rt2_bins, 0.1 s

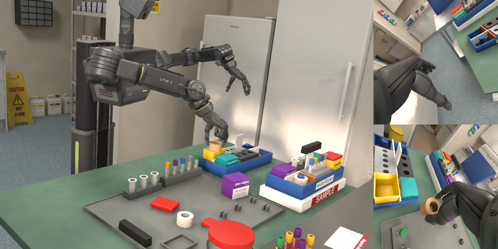R 585 -201 143, 0 0 -100, 91 41 0, 26, tips 13 12 104, 13 64 105, 6 38 53, -8 35 48, -18 35 43. L 456 358 230, 0 0 -100, -100 0 0, 81, tips 13 10 103, 18 -89 104, 3 -90 105, -11 -90 102, -24 -88 86. Base. Camera 1030 -1410 552, -41 87 -27, 89 44 9

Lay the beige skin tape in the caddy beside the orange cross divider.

0 130 147 129 128 128 131 221 128 128 128 128 128 128 128 128 128 128 128 128 128 128 128 128 128 128 128 128 128 0 128 128 128 128 128 128 128 128 128 128 128 128 128 128 128 128 128 128
